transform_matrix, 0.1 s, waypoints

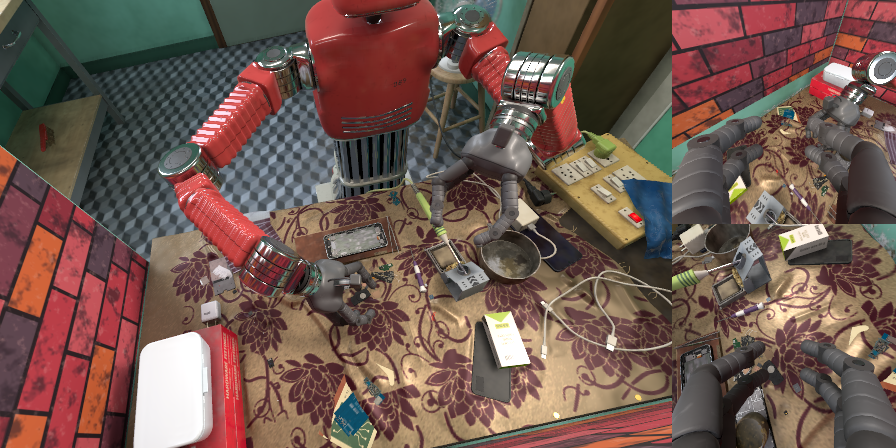R 662 -162 84, 4 57 -82, 95 -28 -14, 39, tips 18 -28 147, 18 27 147, -18 27 147, -18 -26 147. L 661 -5 290, 61 -61 -50, -71 -70 0, 50, tips 18 33 147, 18 -33 147, -18 -33 147, -18 33 147. Camera 904 -186 744, -55 1 -84, 18 98 -11
right matrix: 0.313 0.949 0.045 0.662 0.774 -0.282 0.566 -0.162 0.550 -0.142 -0.823 0.084; gripper: 0.039; thumb: 0.018 -0.028 0.147; index: 0.018 0.027 0.147; middle: -0.018 0.027 0.147; ring: -0.018 -0.026 0.147
left matrix: 0.348 -0.710 0.613 0.661 -0.356 -0.704 -0.614 -0.005 0.867 -0.005 -0.498 0.290; gripper: 0.050; thumb: 0.018 0.033 0.147; index: 0.018 -0.033 0.147; middle: -0.018 -0.033 0.147; ring: -0.018 0.033 0.147

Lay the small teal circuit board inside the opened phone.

right matrix: 0.085 0.989 -0.124 0.597 0.755 0.017 0.655 -0.139 0.650 -0.149 -0.745 0.088; gripper: 0.035; thumb: 0.018 -0.026 0.147; index: 0.018 0.025 0.147; middle: -0.018 0.025 0.147; ring: -0.018 -0.025 0.147
left matrix: 0.352 -0.709 0.611 0.661 -0.357 -0.705 -0.613 -0.005 0.865 -0.002 -0.501 0.289; middle: -0.018 -0.033 0.146; ring: -0.018 0.034 0.147
